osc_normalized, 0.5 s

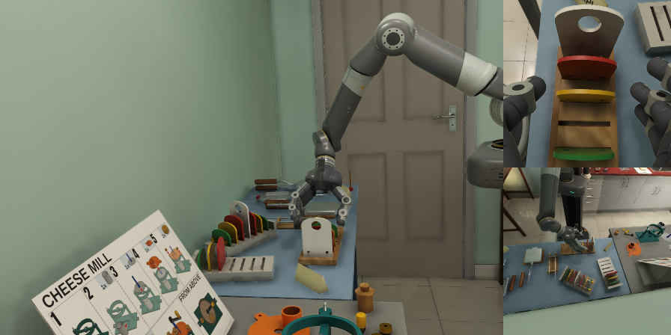R 537 274 942, -21 68 -71, 95 31 2, 97, tips 0 -59 176, 30 73 178, 0 61 178, -30 73 178. Base. Camera -89 1503 1395, 56 -80 -20, -83 -56 -8

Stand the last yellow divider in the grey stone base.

[-0.002, 0.000, -0.018, 0.000, 0.000, 0.000, -0.27, 0.000, 0.000, 0.000, 0.000, 0.000, 0.000, 0.000, 0.000, 0.000, 0.000, 0.000, 0.000, 0.000, 0.000, 0.000]
